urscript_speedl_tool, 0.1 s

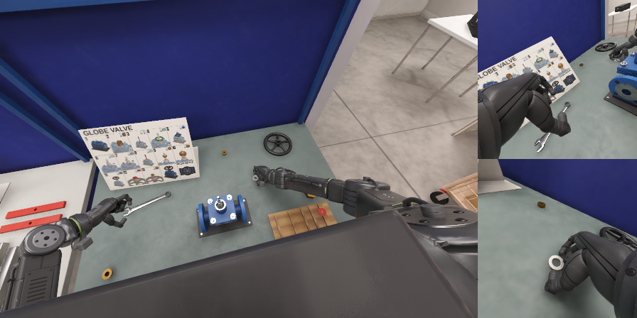R 82 798 382, -36 93 -7, -22 -2 97, 22, tips 13 16 90, 13 63 91, 5 37 62, -8 34 56, -18 33 50. L -365 594 160, 39 92 9, -11 15 -98, 24, tips 14 -14 91, 13 -65 91, 6 -36 62, -8 -34 55, -18 -33 50. Base. Head -13 58. Camera 796, 0 85 53, 100 0 0

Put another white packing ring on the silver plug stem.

speedl(in_tool([-0.001, 0.001, 0.004, 0.00, 0.00, 0.00]), a=5) # right
rq_move(186) # right
set_thumb([0.000, 0.000, 0.000]) # right
set_index([0.000, 0.000, 0.000]) # right
set_middle([0.000, 0.000, 0.000]) # right
set_ring([0.000, 0.000, 0.000]) # right
set_little([0.000, 0.000, 0.000]) # right
speedl(in_tool([0.000, 0.000, 0.000, 0.00, 0.00, 0.00]), a=5) # left
rq_move(180) # left
set_thumb([0.000, 0.000, 0.000]) # left
set_index([0.000, 0.000, 0.000]) # left
set_middle([0.000, 0.000, 0.000]) # left
set_ring([0.000, 0.000, 0.000]) # left
set_little([0.000, 0.000, 0.000]) # left
set_base([0.000, 0.000, 0.00])
set_head([0.00, 0.00])
